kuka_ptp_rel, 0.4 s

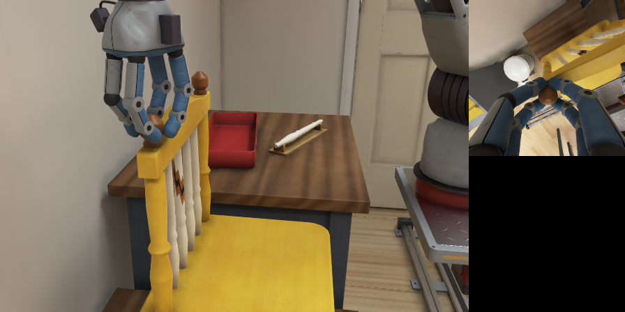R joints -36 29 77 0 73 156, 806 366 1011, 0 0 -100, -49 -87 0, 3, tips 19 -9 148, 18 11 147, -18 14 147, -18 -10 147. Torso joints 303. Base. Camera 619 913 1191, 14 -92 -36, -99 -15 0

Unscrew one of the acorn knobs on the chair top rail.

PTP_REL {A1 0.02, A2 -0.01, A3 0.11, A4 -0.02, A5 -0.12, A6 -10.23}
GRIP(0.0)
SET_thumb({thumb_x -0.2, thumb_y 14.5, thumb_z -8.2})
SET_index({index_x 0.0, index_y -21.1, index_z -11.3})
SET_middle({middle_x 0.0, middle_y -25.5, middle_z -11.7})
SET_ring({ring_x 0.0, ring_y 18.7, ring_z -11.4})
